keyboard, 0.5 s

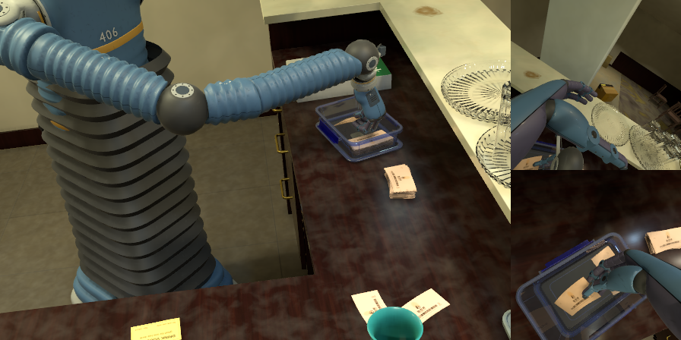R 187 933 1612, -29 73 61, 52 66 -54, 1, tips 15 34 144, 23 51 142, 6 49 142, -10 48 138. L 204 498 1548, 57 34 -75, -76 -13 -64, 116, tips 15 27 139, 23 -111 142, 6 -111 142, -11 -111 137. Camera 1755, -6 55 83, 99 11 0

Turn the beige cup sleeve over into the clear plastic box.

R> z14 thumb 0 -7 1 index 0 7 0 middle 0 7 0 ring 0 9 0
